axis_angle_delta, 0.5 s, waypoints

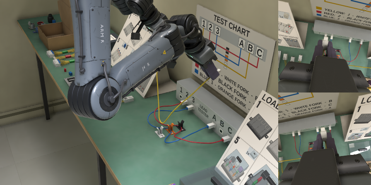R 416 -175 295, 56 5 -83, 10 -100 1, 14. L 390 94 294, 56 5 -83, 9 -100 0, 14. Base. Camera -166 -1064 829, 31 81 -50, 93 -36 0

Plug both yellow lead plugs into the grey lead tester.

right position: 0.0 -0.5 -0.4; gripper: 0.0
left position: 0.0 -0.6 -0.4; gripper: 0.0
base: 0.0 0.0 0.0
